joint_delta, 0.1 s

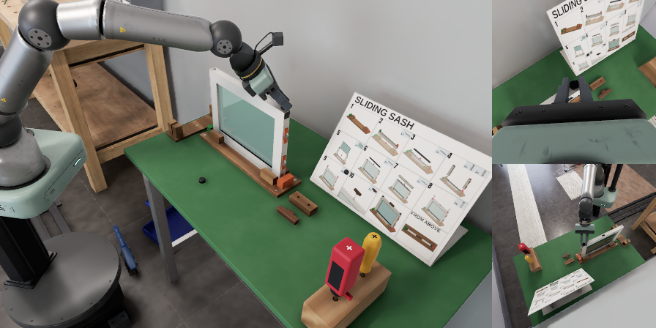R joints 6 37 22 67 -8 38 -8, 786 119 271, 62 22 -76, 33 -94 0, 18. Torso joints 367. Base. Camera 834 -702 742, -14 76 -63, 98 17 0

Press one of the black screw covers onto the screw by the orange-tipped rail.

R500500500497500507500482 B500500500
